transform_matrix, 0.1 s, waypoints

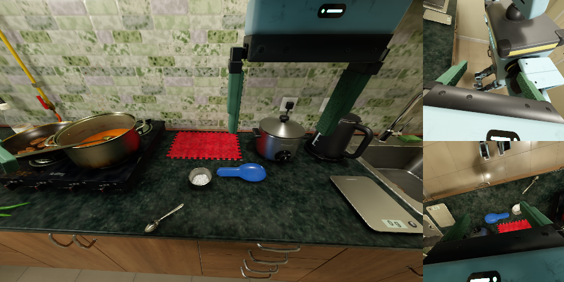R 356 -79 406, 0 0 -100, 0 100 0, 110. L 237 258 397, -35 -82 -45, -93 31 17, 110. Camera 189 4 495, 81 3 -58, 4 -100 0
right matrix: -1.000 0.000 0.000 0.356 0.000 1.000 -0.001 -0.079 0.000 -0.001 -1.000 0.406; gripper: 0.110
left matrix: -0.002 -0.935 -0.355 0.237 -0.484 0.311 -0.818 0.258 0.875 0.170 -0.453 0.397; gripper: 0.110

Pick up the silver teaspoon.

right matrix: -1.000 0.000 0.000 0.357 0.000 1.000 0.000 -0.079 0.000 0.000 -1.000 0.406
left matrix: -0.324 -0.850 -0.416 0.259 -0.437 0.524 -0.731 0.241 0.839 -0.055 -0.542 0.382
